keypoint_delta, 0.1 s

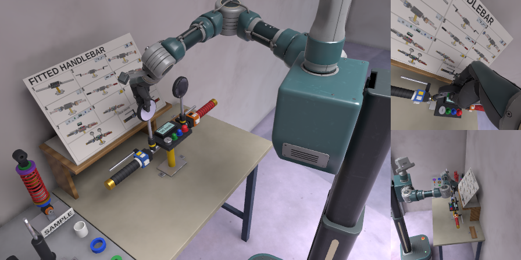R -192 580 868, -1 100 1, -62 -1 78, 10, tips 12 23 124, 21 46 124, 5 50 126, -12 55 122, -28 84 110. Base. Camera 924, -2 62 78, 100 3 0

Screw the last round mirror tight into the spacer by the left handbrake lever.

R502500498496499506509499490t510535487i497483491m501486492r500494497l500500500 B500500500
